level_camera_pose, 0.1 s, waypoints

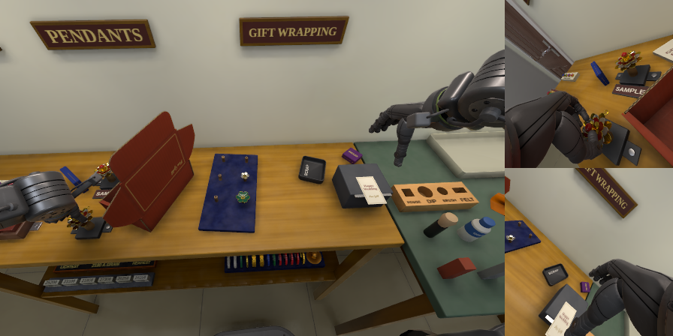R 275 307 331, 0 100 0, -9 0 100, 81, tips 13 -10 103, 18 89 104, 3 90 105, -11 90 102, -24 88 86. L -441 495 266, 1 100 1, 90 0 -44, 10, tips 14 -23 91, 14 -56 92, 6 -37 62, -8 -34 55, -18 -32 50. Base. Camera 565, 0 76 65, 100 0 0
R569577333500600500491500600081t500500500i500500500m500500500r500500500l500500500 L390624317501600501590500456010t500500500i500500500m500500500r500500500l500500500 B500500500

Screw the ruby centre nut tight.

L390624316500600500590500457010m500500499r500500499 B500499500
